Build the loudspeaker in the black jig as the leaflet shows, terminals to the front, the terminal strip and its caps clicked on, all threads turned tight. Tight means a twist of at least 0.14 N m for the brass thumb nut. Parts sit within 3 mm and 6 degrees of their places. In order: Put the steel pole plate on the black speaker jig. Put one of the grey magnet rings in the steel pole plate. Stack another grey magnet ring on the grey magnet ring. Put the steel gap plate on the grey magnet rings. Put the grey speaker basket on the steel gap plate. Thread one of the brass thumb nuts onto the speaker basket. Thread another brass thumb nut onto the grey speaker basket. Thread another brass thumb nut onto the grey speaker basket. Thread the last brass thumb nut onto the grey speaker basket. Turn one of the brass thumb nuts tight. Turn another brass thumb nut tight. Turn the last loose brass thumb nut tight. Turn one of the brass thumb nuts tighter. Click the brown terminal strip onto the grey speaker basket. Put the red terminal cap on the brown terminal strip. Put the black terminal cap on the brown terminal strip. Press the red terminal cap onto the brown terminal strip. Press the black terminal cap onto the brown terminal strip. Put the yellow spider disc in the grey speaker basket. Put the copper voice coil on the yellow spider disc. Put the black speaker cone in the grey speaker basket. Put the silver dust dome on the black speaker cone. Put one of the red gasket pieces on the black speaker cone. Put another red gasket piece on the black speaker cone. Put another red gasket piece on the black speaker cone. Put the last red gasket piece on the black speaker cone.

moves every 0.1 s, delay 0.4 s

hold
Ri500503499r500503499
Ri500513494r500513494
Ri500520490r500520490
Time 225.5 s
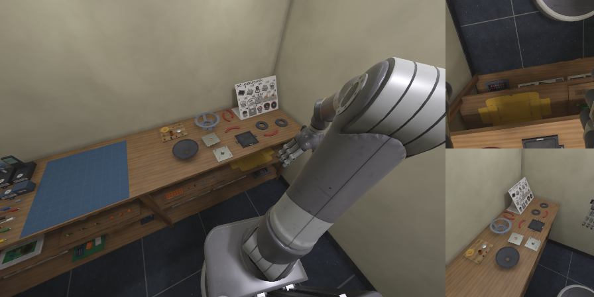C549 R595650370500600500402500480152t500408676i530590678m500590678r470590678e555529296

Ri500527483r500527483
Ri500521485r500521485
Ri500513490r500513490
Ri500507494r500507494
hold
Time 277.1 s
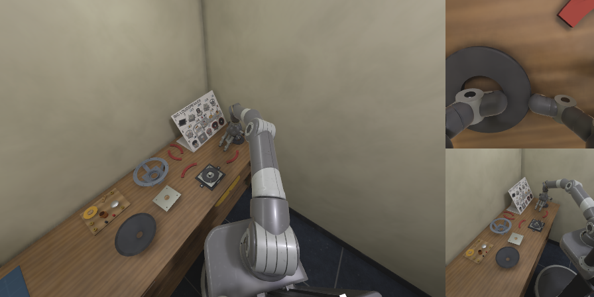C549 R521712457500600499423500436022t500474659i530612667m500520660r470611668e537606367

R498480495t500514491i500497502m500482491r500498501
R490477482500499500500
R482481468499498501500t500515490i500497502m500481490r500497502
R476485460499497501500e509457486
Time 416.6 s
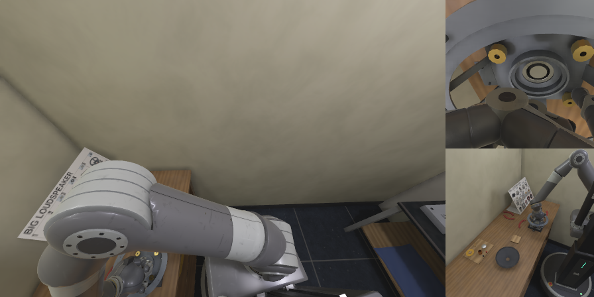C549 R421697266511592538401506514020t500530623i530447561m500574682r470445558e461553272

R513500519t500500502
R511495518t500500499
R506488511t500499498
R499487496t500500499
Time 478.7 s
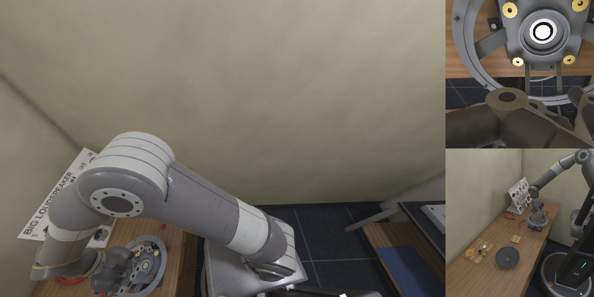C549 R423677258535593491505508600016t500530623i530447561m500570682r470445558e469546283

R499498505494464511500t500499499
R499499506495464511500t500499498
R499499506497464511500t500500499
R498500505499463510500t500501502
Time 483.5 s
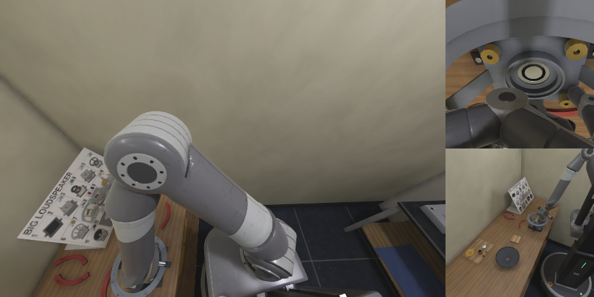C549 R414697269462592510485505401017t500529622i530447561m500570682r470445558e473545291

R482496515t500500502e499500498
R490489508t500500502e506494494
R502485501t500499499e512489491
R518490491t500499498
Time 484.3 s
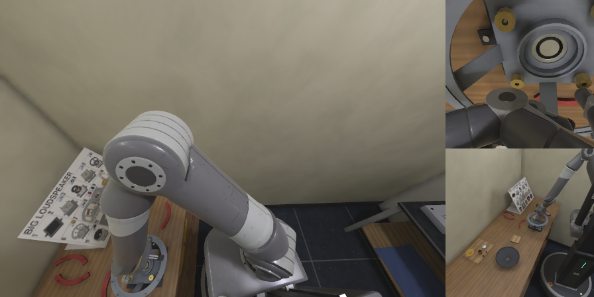C549 R411694271462592510485504401019t500529622i530447561m500572682r470445558e475542289

R490504504t500499498
R489501510t500500499
R486502516t500500502
R483500518t500501502
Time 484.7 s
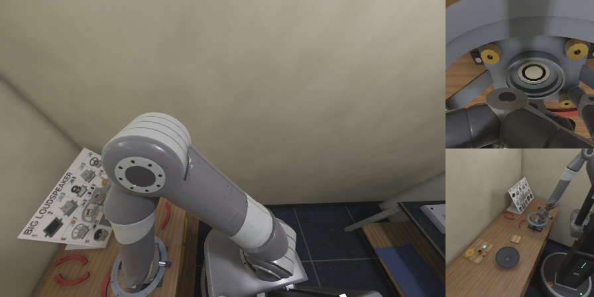C549 R414698269462592510486505401016t500530623i530447561m500570682r470445558e473545289

R483496515t500500499
R490489508t500499498
R502485501t500499500
R518490491t500500502
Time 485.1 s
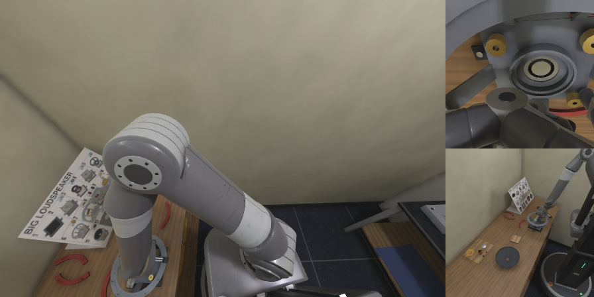C549 R410698273462592508488504401035t500530624i530447561m500588677r470445558e472546292

R526499484t500501501
R520509487t500500499
R507513496
R496510501t500500499
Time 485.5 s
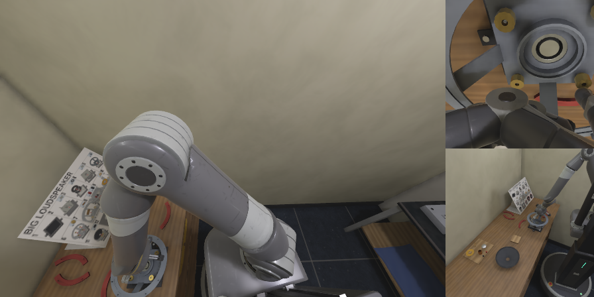C549 R410694272462592510485504401021t500529623i530447561m500574681r470445558e475542289

R490504504t500500502
R489501510t500501502
R485502516501501500500t500500499e497502500
R482500517
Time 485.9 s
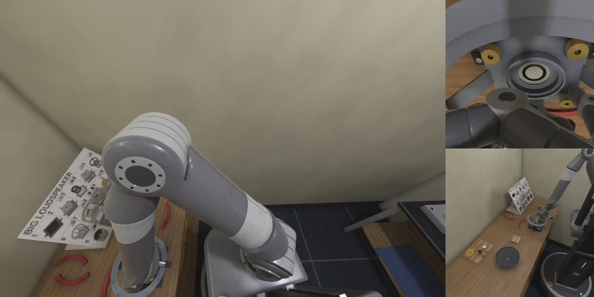C549 R414698269462592510486505401017t500529622i530447561m500570682r470445558e472545290

R483496514t500500499
R490489509t500500502
R501485502t500500502
R518490490t500500499
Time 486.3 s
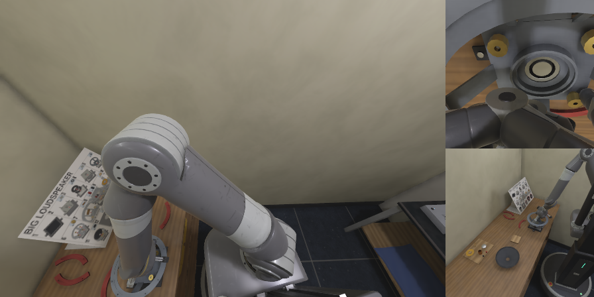C549 R409698273462592509489505401035t500530622i530447561m500588677r470445558e471545291

R527500482t500499498
R521509487t500500499
R507513496t500500502
R496510501t500501502
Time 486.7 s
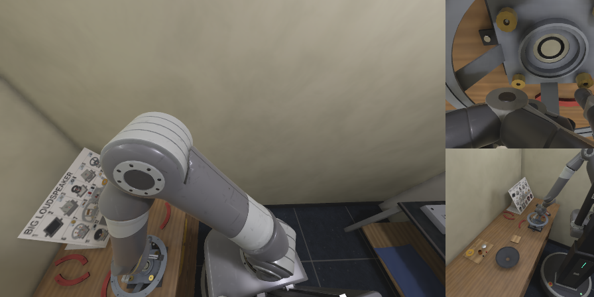C549 R409694272462592510485505401020t500530623i530447561m500574681r470445558e475542287

R491504504t500500499
R489502510t500499498
R485502516t500499500
R482500517t500500502
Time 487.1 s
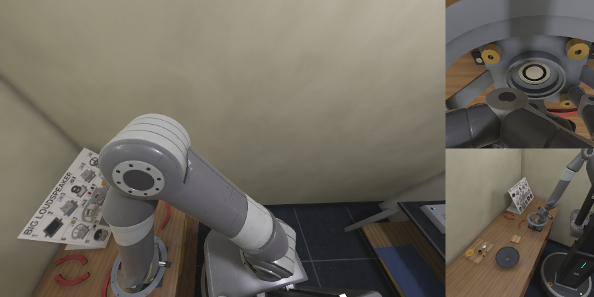C549 R414698269462592510485505401017t500530623i530447561m500570682r470445558e473544288

R482496515t500501502
R490489509t500500499
R502485502
R518490490t500500499e511489489
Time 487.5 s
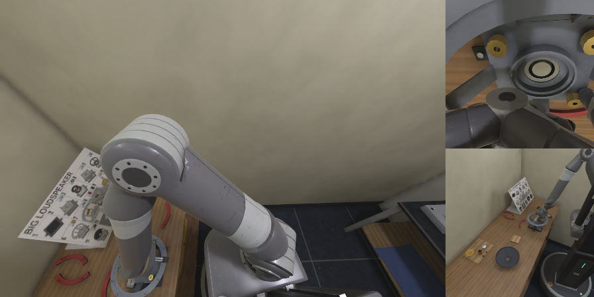C549 R410698273462592509489505401036t500529623i530447561m500588677r470445558e471545290

R526498482t500501501e507493490
R520502487t500501501
Rt500500499
Rt500499499
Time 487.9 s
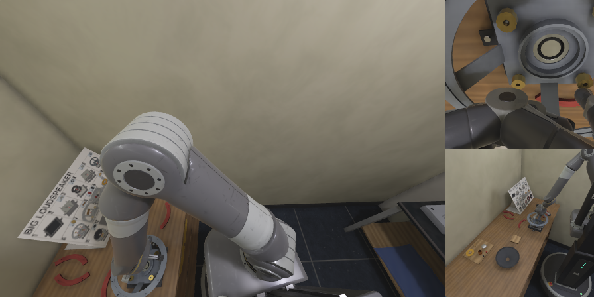C549 R409694272462592510485505401020t500529622i530447561m500573681r470445558e475542287

Rt500499500
Rt500500502
Rt500501501
R501504500t500500499
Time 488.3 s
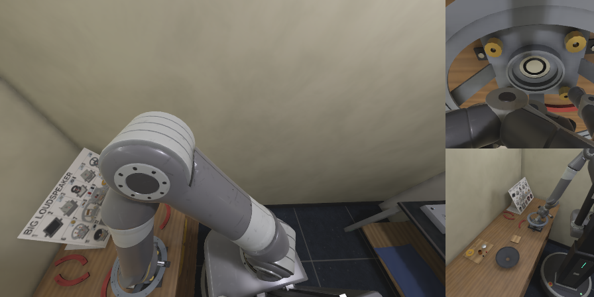C549 R414694269462592511485505401016t500530622i530447561m500570682r470445558e476541286

R502510499
R499511500t500499500
R493506502t500500502
R490502507t500501501
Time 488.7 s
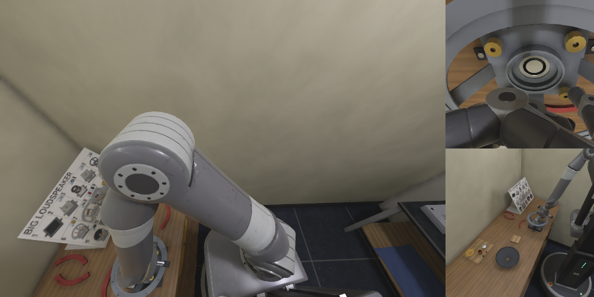C549 R415695269462592511485505401016t500530623i530447561m500570682r470445558e475542286

R487502514t500500499
R484502517
R481500517t500500499
R485493512t500501502
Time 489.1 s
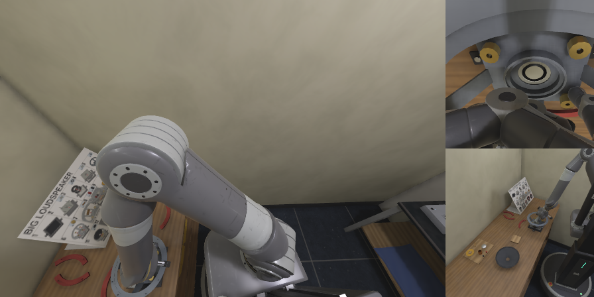C549 R412698270462592509487505401021t500530624i530447561m500574681r470445558e472544288

R494485505t500501502
R510487496t500500499
R526495486t500499498
R525504484t500499500
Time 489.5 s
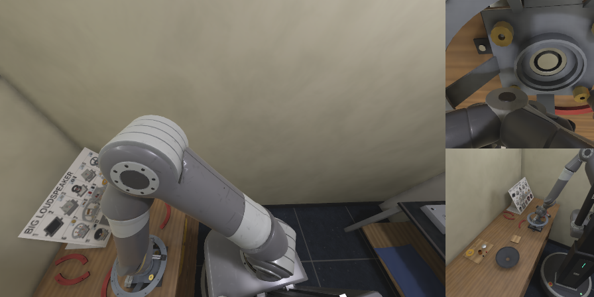C549 R407696274462592510487505401033t500530623i530447561m500587678r470445558e472545289

R514510492t500500502
R501512500t500501502
R491507502t500500499e492506499
R489502506
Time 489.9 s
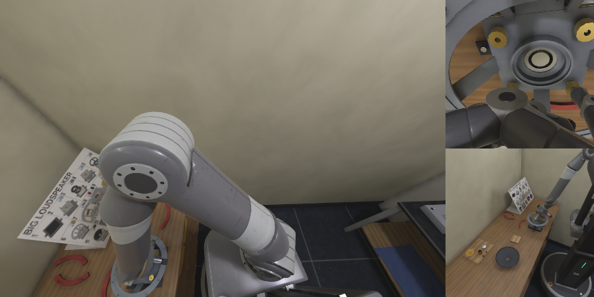C549 R414695269462592511485505401017t500529622i530447561m500570682r470445558e475542286

R487502513t500500499
R484502517t500500501
R480500517
R484493512t500500499
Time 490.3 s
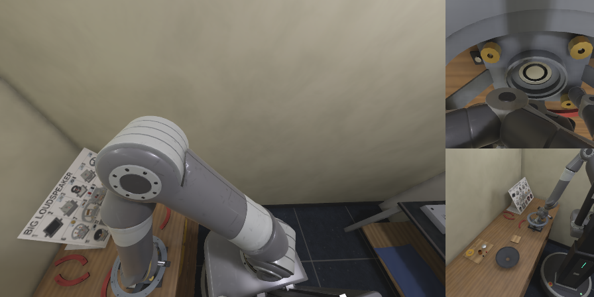C549 R413698270462592510487505401018t500530623i530447561m500572682r470445558e472544287

R493485506
R509486497t500499500
R525495486t500500502
R525505484t500500502
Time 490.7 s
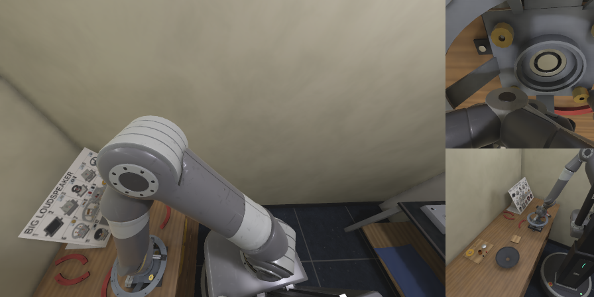C549 R407696274462592509487505401034t500530623i530447561m500588677r470445558e472545288

R514513491t500500499
R500512498
R492506502t500500499
R490502507t500501501
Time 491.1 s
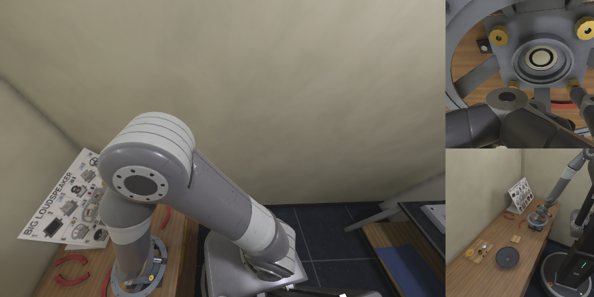C549 R414695270462592510485505401017t500530624i530447561m500570682r470445558e475542286

R487503514t500501501e496503501
R483502517t500500499
R481499516t500499499
R485493512t500499500
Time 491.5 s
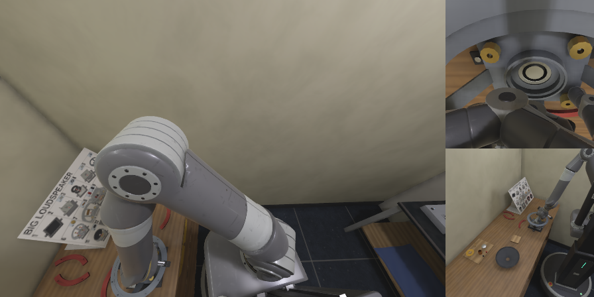C549 R412698270462592509487505401021t500530623i530447561m500575681r470445558e472544288

R494485506t500500502
R510486496t500501501
R525495485t500500499
R525505484
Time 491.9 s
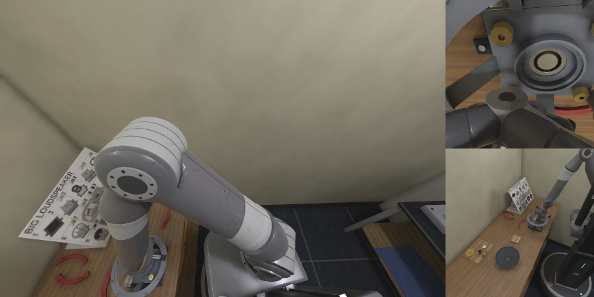C549 R407697274462592509487505401037t500530622i530447561m500590677r470445558e472544287

R513512492t500499500
R500512499t500500502
R492507502t500501502
R490502507t500500499
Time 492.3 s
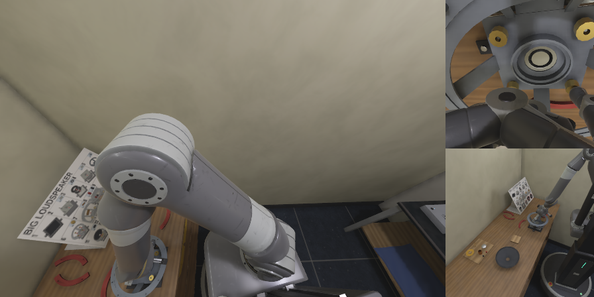C549 R415695269462592510485505401017t500530622i530447561m500570682r470445558e475541285

R488503514
R484502517t500500499
R481499517t500501502
R484493512t500501501
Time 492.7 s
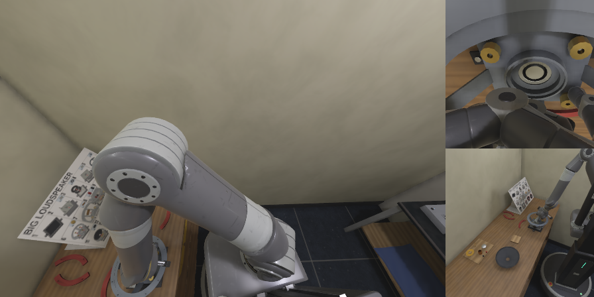C549 R412698270462592509487505401021t500530623i530447561m500575681r470445558e472544287

R493485505t500500499e509490486
R509486496e513488486
R525495486t500499500
R525505485t500500502
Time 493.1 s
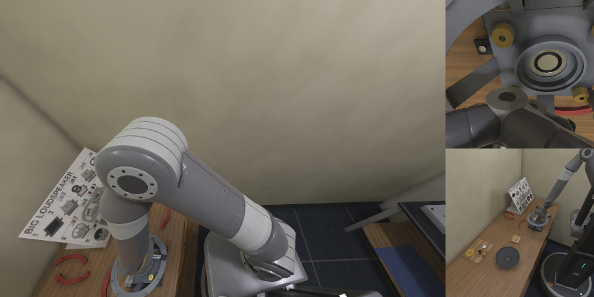C549 R407697274462592510487505401034t500531623i530447561m500588677r470445558e472544287

R514512492t500500502
R501512498t500500499
R493507501
R489502507t500500499
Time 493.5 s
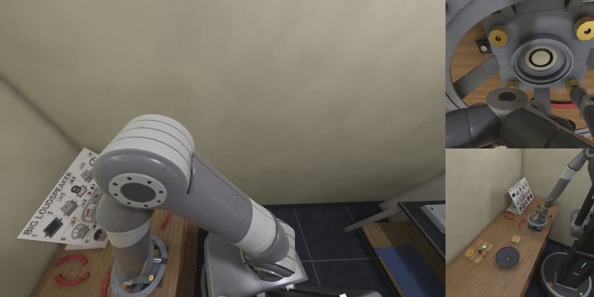C549 R414695270462592510485505401017t500529622i530447561m500570682r470445558e475541284

R487503514t500500502
R484502517t500500502
R481499516t500500499
R485493512
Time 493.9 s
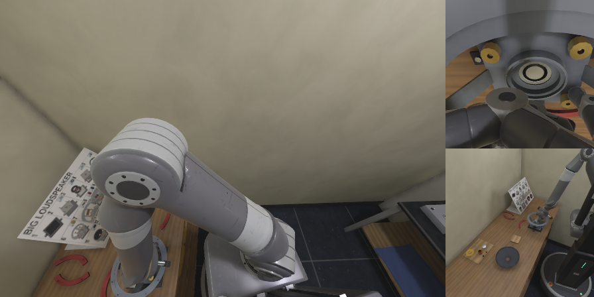C549 R413698270462592509487505401019t500530622i530447561m500572681r470445558e472544286

R493485506t500500499
R509486497t500500502
R525495486t500500502
R525501484t500500499
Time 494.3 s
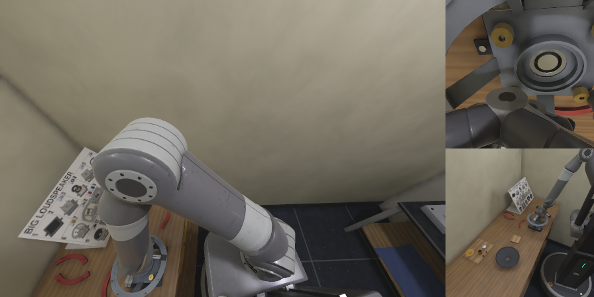C549 R407696274462592509487505401035t500530622i530447561m500588677r470445558e472544286

R512501492e501498494
R502501498t500500499e500499495
Rt500500502
Rt500500502
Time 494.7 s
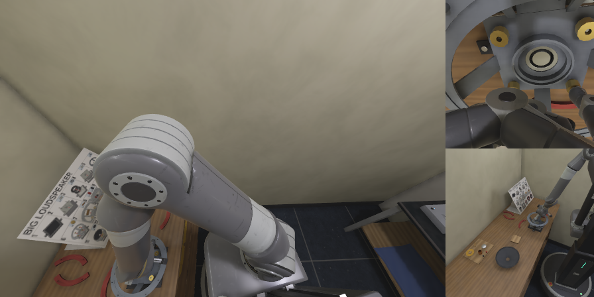C549 R414694269462592510485505401017t500530623i530447561m500570682r470445558e476541284

R500499500t500500499
R500501500t500500498
R501507500t500500499
R501512500t500500502
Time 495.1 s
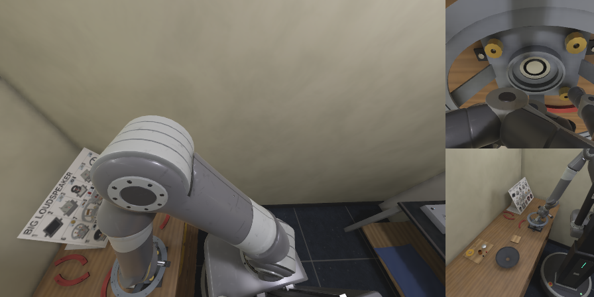C549 R415694269462592511485505401016t500530623i530447561m500570682r470445558e476540282

R496509501t500500502
R491504504t500500499
R488503510t500499498
R486503516t500500499
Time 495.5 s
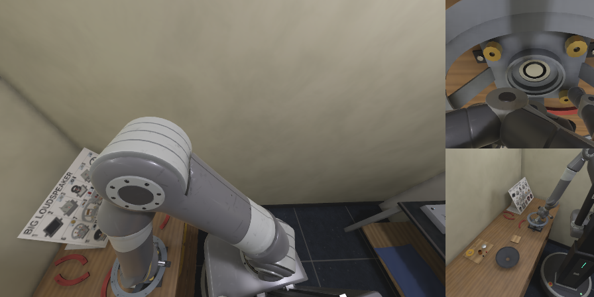C549 R415697269462592511485505401017t500529622i530447561m500570682r470445558e473543284

R482501517t500500502
R482497515t500501502
R489489509t500500499
R501485502t500500498
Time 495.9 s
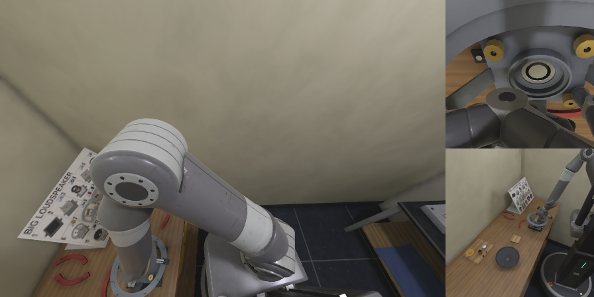C549 R411698272463592508489504401033t500529622i530447561m500586678r470445558e472544286

R518490491t500499500
R526499483t500500502
R520509487t500500502e496502498
R507513495t500500499
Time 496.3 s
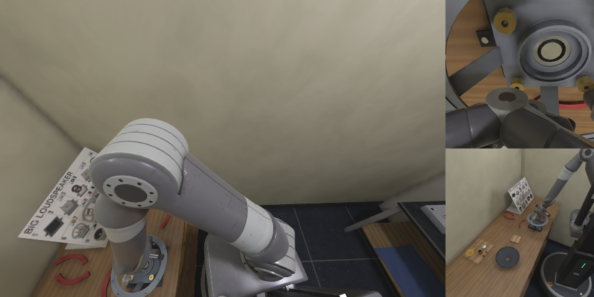C549 R408694273462592510485505401021t500530622i530447561m500575681r470445558e474542283

R496509500
R490504504t500500499
R489503511t500501502
R486503516t500501501
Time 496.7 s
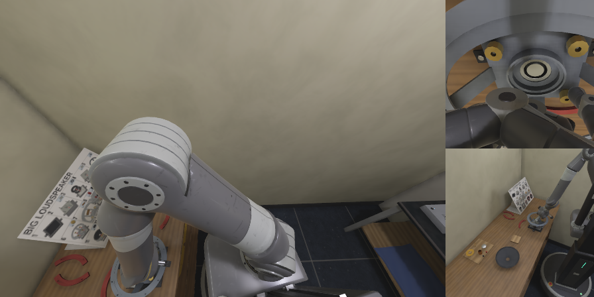C549 R415697269462592511485505401016t500530623i530447561m500570682r470445558e473543283

R482501517t500500499
R482497515t500499498
R488489509t500499500
R501485502t500500502
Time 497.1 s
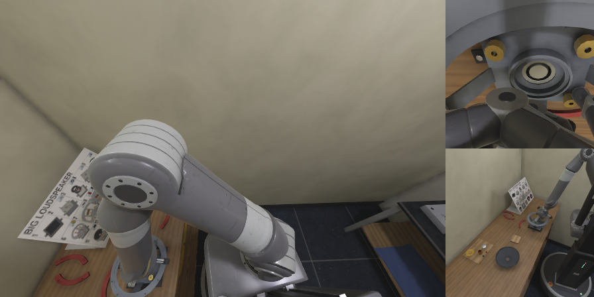C549 R411698272463592508488504401028t500530624i530447561m500582679r470445558e471544285

R518490491t500501502
R526499483t500500499
R520508487
R506513496t500500499e490508502
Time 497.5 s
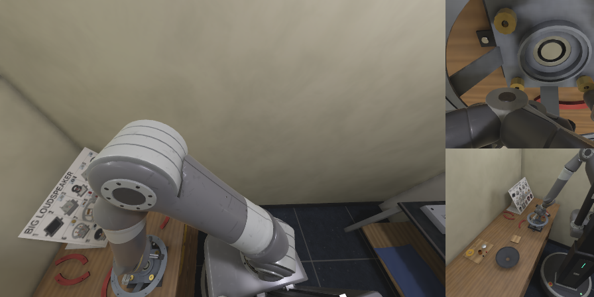C549 R408694273462592510486505401022t500530623i530447561m500575681r470445558e474542282

R496510501t500500502e490507500
R491504503t500500502
R489503510t500500499
R486503516
